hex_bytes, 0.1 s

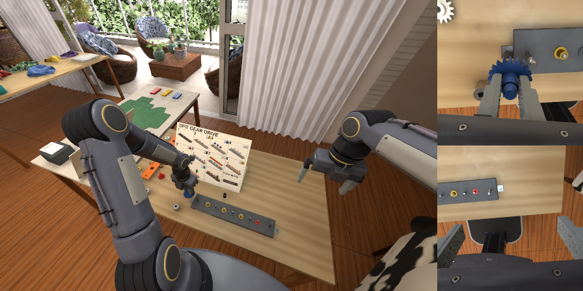R 312 439 272, 0 100 0, 94 0 -35, 110. L -144 707 400, 6 100 -3, 89 -6 -44, 19. Base. Camera 1598, 0 71 71, 100 0 0

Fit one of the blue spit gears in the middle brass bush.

80080080080080080000082C9227F57E1805800FFF800800800
